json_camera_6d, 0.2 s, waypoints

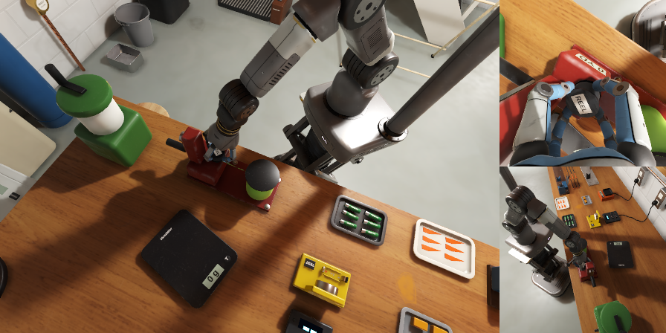R -96 -44 704, -32 42 85, 75 66 -5, 42, tips 0 -26 123, 28 0 123, 0 30 123, -28 0 122. Camera 721, 5 -42 -90
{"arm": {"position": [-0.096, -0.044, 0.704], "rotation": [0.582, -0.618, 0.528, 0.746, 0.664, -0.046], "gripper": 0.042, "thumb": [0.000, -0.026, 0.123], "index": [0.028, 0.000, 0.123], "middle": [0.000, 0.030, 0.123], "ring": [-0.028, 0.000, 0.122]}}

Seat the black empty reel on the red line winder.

{"arm": {"position": [-0.096, -0.043, 0.705], "rotation": [0.582, -0.618, 0.528, 0.746, 0.664, -0.045], "gripper": 0.027, "thumb": [0.000, -0.013, 0.118], "index": [0.012, 0.002, 0.117], "middle": [0.000, 0.012, 0.116], "ring": [-0.013, 0.002, 0.117]}}
